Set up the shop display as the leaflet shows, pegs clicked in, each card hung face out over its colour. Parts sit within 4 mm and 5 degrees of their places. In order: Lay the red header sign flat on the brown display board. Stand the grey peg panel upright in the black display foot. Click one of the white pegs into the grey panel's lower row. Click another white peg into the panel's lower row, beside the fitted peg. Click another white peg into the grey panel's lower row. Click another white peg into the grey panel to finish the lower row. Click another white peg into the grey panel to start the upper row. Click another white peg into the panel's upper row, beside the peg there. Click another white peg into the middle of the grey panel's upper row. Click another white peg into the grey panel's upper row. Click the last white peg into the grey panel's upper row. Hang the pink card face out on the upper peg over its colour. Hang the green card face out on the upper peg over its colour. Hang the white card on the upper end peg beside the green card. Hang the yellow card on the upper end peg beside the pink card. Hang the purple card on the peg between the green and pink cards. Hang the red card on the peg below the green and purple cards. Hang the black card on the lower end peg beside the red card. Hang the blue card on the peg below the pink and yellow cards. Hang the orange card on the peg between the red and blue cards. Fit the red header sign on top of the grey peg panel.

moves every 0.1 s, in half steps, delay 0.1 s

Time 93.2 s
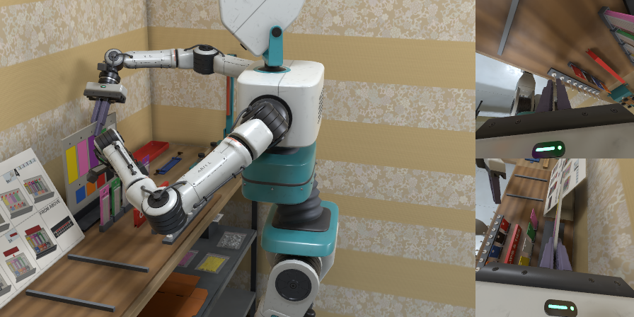C520 R386643696482579442404500529006e472590743 L442679627537587532452489587009e460637546

L532554524499482477500
L533558525500492492500
L528550523499496498500
L520538517
L509520508
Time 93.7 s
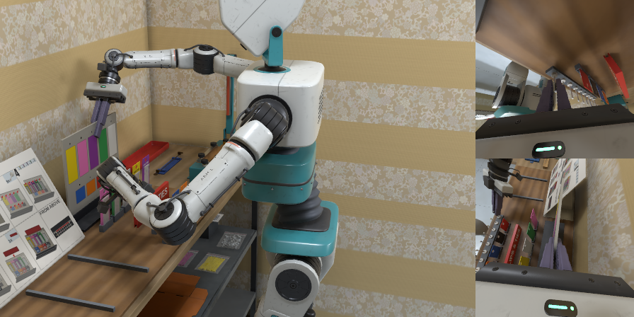C520 R386643696482579442404500529006e472590743 L451693633548580537439500579009e464645549

L503506501
hold
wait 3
L498500501
hold
L497502503
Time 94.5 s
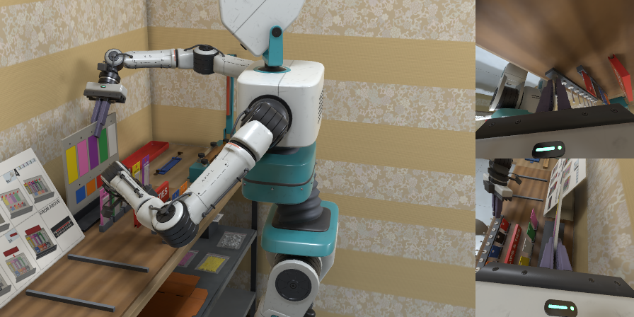C520 R386643696482579442404500529006e472590743 L452695634547580537438500579009e465646549

L497504503
hold
hold
L500502500500500500490
hold
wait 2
